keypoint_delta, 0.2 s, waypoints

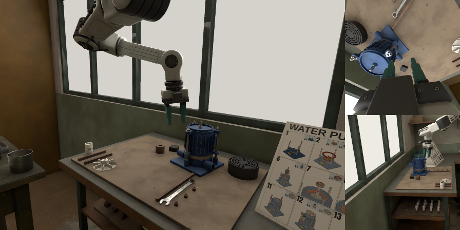R 21 167 740, 10 99 10, -96 12 -23, 45. Base. Camera 378, 1 20 98, 100 -4 0

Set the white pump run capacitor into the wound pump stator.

R406511527490502509499499483 B500500500
